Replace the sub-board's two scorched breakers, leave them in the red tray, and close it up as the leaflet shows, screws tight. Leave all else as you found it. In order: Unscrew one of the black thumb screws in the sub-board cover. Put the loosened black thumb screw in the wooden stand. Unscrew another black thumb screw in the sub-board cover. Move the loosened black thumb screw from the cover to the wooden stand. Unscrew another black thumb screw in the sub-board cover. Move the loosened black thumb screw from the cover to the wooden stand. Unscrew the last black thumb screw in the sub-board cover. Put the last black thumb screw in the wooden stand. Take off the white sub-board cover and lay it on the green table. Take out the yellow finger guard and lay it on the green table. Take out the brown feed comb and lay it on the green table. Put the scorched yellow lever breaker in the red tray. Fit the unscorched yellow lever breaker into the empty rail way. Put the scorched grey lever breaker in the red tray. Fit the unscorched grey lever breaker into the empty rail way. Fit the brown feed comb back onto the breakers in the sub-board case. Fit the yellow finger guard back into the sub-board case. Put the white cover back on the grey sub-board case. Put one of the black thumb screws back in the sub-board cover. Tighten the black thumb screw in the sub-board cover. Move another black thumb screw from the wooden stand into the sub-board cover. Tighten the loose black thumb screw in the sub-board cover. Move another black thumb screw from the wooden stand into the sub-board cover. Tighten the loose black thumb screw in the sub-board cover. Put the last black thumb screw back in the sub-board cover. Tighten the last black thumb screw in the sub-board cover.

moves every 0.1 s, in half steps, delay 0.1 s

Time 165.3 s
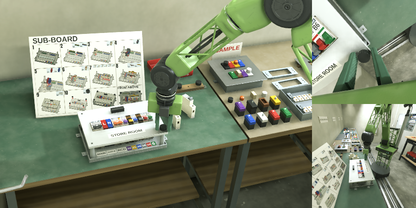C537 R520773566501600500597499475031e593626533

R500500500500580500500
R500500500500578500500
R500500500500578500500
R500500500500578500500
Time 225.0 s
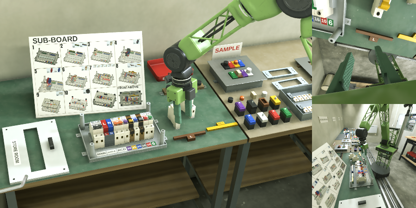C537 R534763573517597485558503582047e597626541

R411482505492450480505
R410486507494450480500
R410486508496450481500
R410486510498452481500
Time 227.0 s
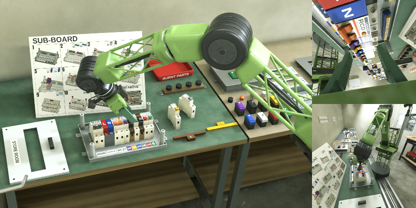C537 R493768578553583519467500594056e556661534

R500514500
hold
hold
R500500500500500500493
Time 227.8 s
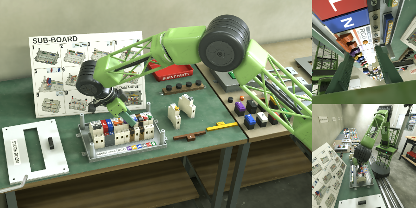C537 R493771578553583519467500594049e555662535

hold
R500500500500500500497
hold
R500500502500500500490
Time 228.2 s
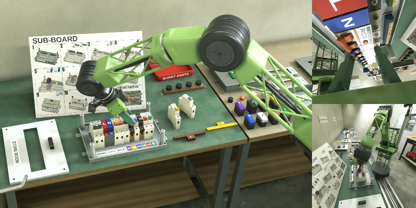C537 R493771578553583519467500594046e555662535

hold
hold
hold
R500496502
R500492502
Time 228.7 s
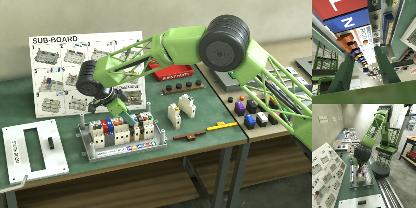C537 R493771578553583519467500594045e555662535

R500486502
R500486500
R500488498
hold
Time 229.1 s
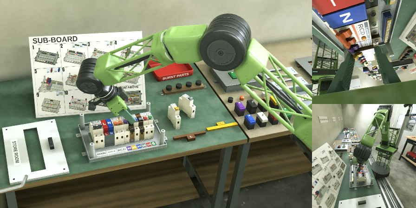C537 R493769579553583518467500594045e556661535

hold
hold
R500474500
R500446500
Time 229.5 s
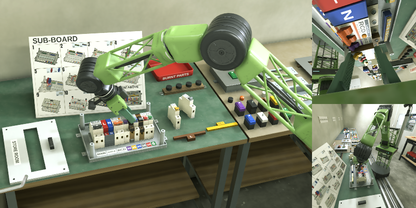C537 R493766578553583519467500594045e557660534

R500432500
R500430500
R500424502500498500500
R500418502500494500500
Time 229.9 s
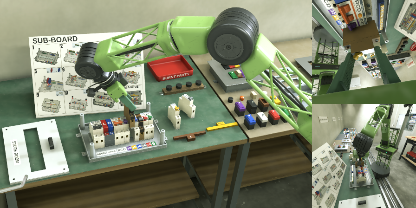C537 R493751578553583519466500594045e561654533

R502408509500488500500
R506402518500482500500
R512402538500478500500
R518412555502476498500
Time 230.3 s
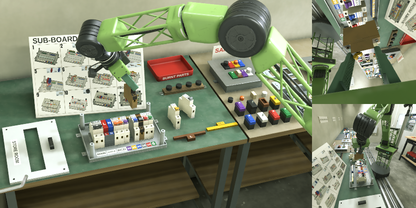C537 R494729583550583525454500589045e568646531

R526432576500476498500
R533450589500478500500
R535468598500480500500
R537476599502480500500
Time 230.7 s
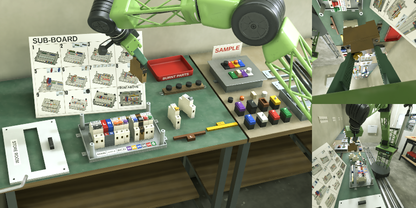C537 R501718602545583533440501580045e577640537

R537482601502480500500
R539480601500482500500
R537480601500482500500
R537482601502482500500
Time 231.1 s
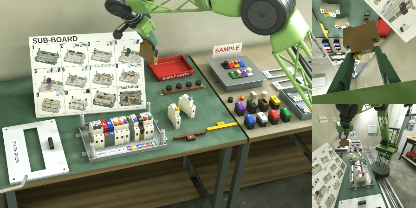C537 R509713624540583539429500571045e584638546

R537482601502480500500
R535482600500480500500
R535482600500482500500
R537480601502482500500
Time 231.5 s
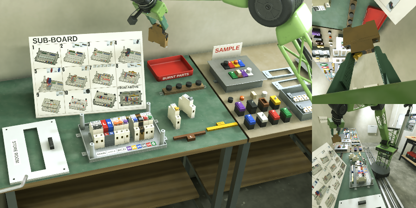C537 R516710644534583544421500561045e589637553

R537480599502482500500
R537482599500480500500
R535486600500480500500
R535492600502480500500
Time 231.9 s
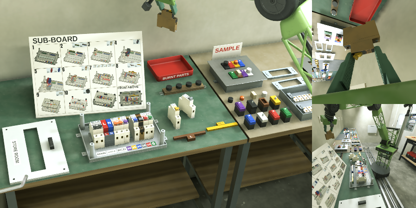C537 R525706669526583549412500547045e597638565

R534512596502476500500
R530536587500474500500
R520568564500474500500
R510592539502476500500
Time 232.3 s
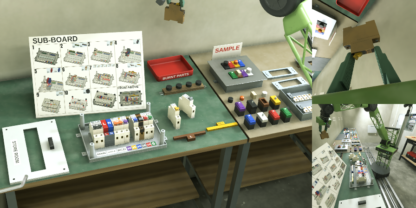C537 R532714688517583553405500530045e602640575

R502602517502478500500
R497608503500480500500
R495608497498480500500
R494608499498480500500
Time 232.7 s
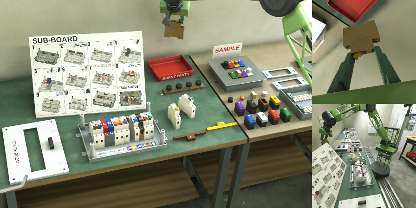C537 R532737690508583556401500514045e602643578

R496606499500482502500
R498602500500482502500
R498586498500486500500
R498562500500492500500
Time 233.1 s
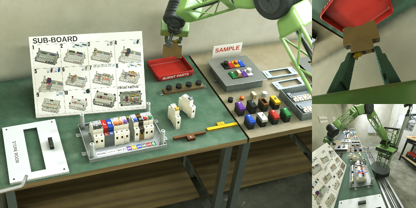C537 R531757690501583556400500502045e600647582

R498530498500496500500
R502510498
hold
hold
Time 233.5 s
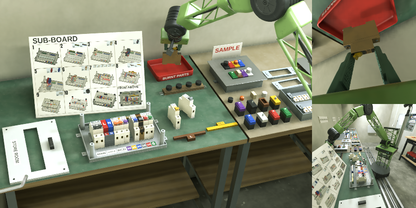C537 R531763690499583556400500499045e599649584

R499486504
R498474510500502500500
R498480518
R497498524
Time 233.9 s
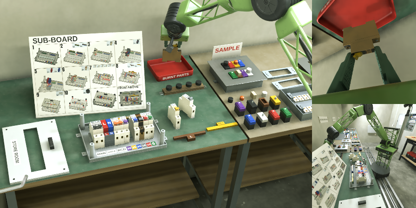C537 R531760692500583556400500500045e599649584

R498514516
R499520504
R500514500
hold
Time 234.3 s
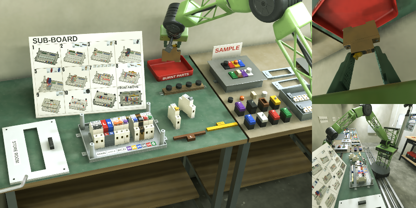C537 R530763694500583556400500500045e598652586

R500498500500502500500
hold
hold
R500500500
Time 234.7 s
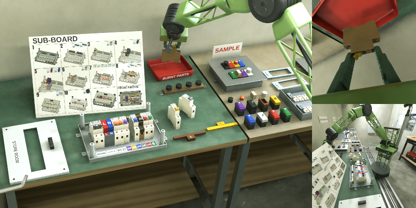C537 R530763695501583556400500501045e598652586

R496504499
R494506499
R496508499
R500508498
R500510500
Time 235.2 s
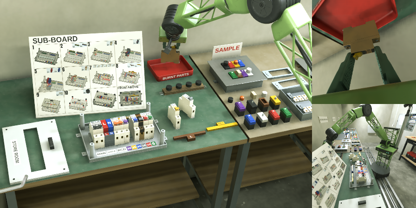C537 R530765694501583556400500501045e597653587

R500510500
R500512500
R500510500
R500510500
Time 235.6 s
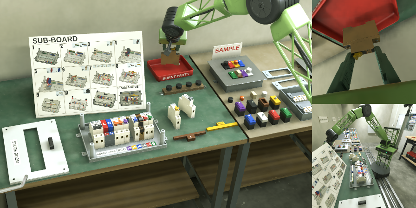C537 R530767694501583556400500501045e597654587

R500510500
R500508500
R500508498
R502510498
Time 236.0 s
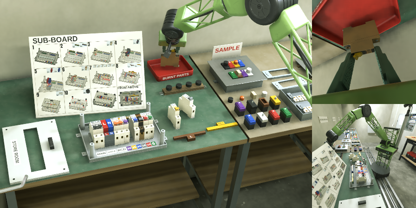C537 R529769694501583556400500501045e596655588

R500510500
R500510502
R500508500
hold
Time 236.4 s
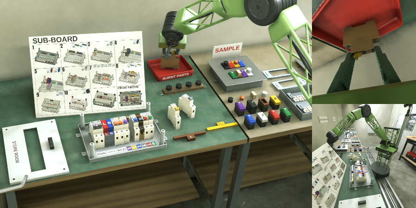C537 R530772694501583556400500501045e595656588

hold
hold
R500500500500500500511
hold
hold
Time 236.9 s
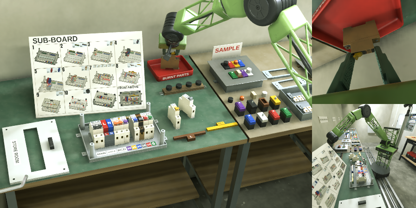C537 R530772694501583556400500501048e595656588

hold
hold
hold
R500478500
R500452500500502500500
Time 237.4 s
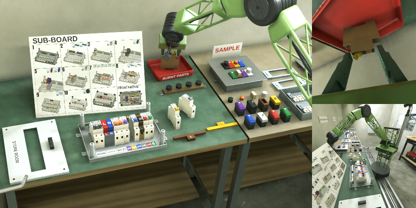C537 R530772694501583556400500501056e596655588

R504426493500512500500
R504416482500524500500
R504418462500532500500
R505428440500534500500
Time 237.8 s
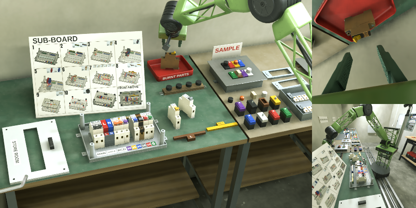C537 R530755691507583556401500514056e597648582

R504452419500534498500
R505474407500534498500
R504492400500530500500
R504500398500528500500
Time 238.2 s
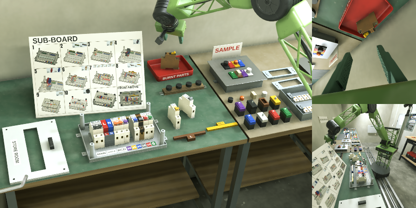C537 R531746673521583552408500538056e596642570

R505504397498528498500
R503508396498526498500
R503506396498526500500
R503506394498526500500
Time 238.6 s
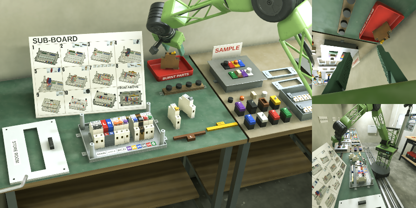C537 R533746650531582547417500556056e593637559

R503508396498528500500
R503506396500528500500
R503504396500526500500
R501508396498526500500
